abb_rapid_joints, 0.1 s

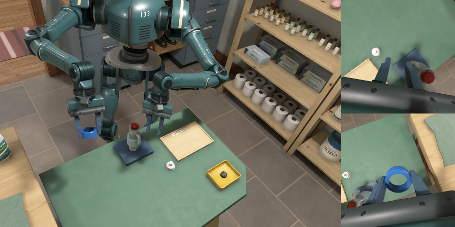R joints 90 19 -80 69 -109 78 -159, 646 -77 294, 44 11 -89, 45 -88 11, 52. L joints 61 35 -59 103 -126 92 43, 531 141 197, 37 -8 -93, -22 -98 0, 34. Torso joints 448. Base. Camera 1240 127 1038, -69 7 -72, -2 99 11
T_ROB_R: MoveAbsJ [90.5,19.3,-79.9,69.3,-108.9,77.9,-158.6], vmax, fine, tool0;
T_ROB_R: g_MoveTo 52.3;
T_ROB_L: MoveAbsJ [61.2,35.0,-58.6,103.0,-126.4,91.7,42.8], vmax, fine, tool0;
T_ROB_L: g_MoveTo 33.5;
Set_torso [448.4];
Set_base [0.0,0.0,0.0];

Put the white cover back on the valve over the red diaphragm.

T_ROB_R: g_MoveTo 42.9;
T_ROB_L: MoveAbsJ [57.6,38.3,-58.7,99.8,-129.1,86.4,42.2], vmax, fine, tool0;
Set_base [0.0,-0.1,0.0];
